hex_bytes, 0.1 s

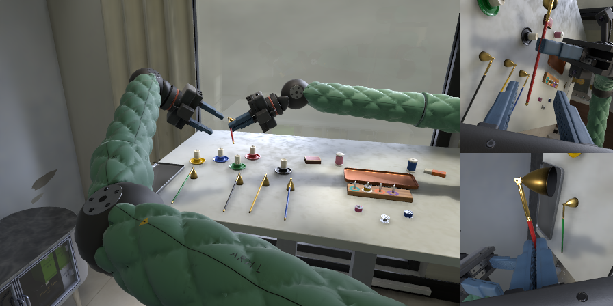R 7 280 954, -89 46 -1, 45 88 17, 3. L -48 251 890, 80 55 24, 58 -81 -7, 45. Camera 457, 0 36 93, 100 1 0

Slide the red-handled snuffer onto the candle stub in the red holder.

800800800800800800FF280080080080080080097A
